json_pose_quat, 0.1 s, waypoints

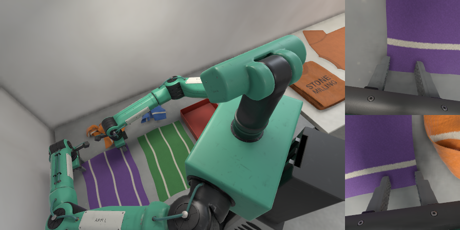R 614 79 19, 0 0 -100, 84 -54 0, 40. L 736 282 18, 0 0 -100, -84 55 0, 40. Base. Camera 51 301 957, 37 -46 -80, -85 -53 -9
{"right": {"position": [0.614, 0.079, 0.019], "rotation": [0.002, 0.877, 0.481, 0.001], "gripper": 0.040}, "left": {"position": [0.736, 0.282, 0.018], "rotation": [0.000, 0.477, -0.879, 0.001], "gripper": 0.040}, "base": [0.000, 0.000, 0.000]}

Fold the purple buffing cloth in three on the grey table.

{"right": {"position": [0.614, 0.079, 0.013], "rotation": [0.003, 0.877, 0.481, 0.002]}, "left": {"position": [0.737, 0.282, 0.013], "rotation": [-0.002, 0.477, -0.879, 0.000]}}
